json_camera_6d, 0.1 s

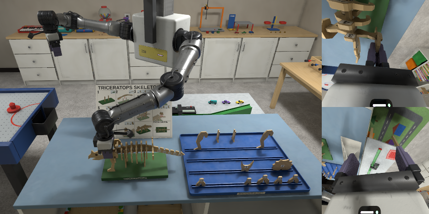R -581 -310 1221, 0 85 53, -53 -45 72, 94. L -223 202 934, 0 84 54, 7 54 -84, 6. Base. Camera 813, 0 -84 -53
{"right": {"position": [-0.581, -0.310, 1.221], "rotation": [-0.849, 0.279, -0.449, -0.528, -0.454, 0.718], "gripper": 0.094}, "left": {"position": [-0.223, 0.202, 0.934], "rotation": [0.998, -0.032, 0.058, 0.067, 0.536, -0.842], "gripper": 0.006}, "base": [0.000, 0.000, 0.000]}

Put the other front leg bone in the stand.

{"right": {"position": [-0.581, -0.310, 1.221], "rotation": [-0.849, 0.279, -0.449, -0.528, -0.454, 0.718], "gripper": 0.094}, "left": {"position": [-0.223, 0.207, 0.937], "rotation": [0.998, -0.032, 0.058, 0.066, 0.536, -0.842], "gripper": 0.000}, "base": [0.000, 0.000, 0.000]}
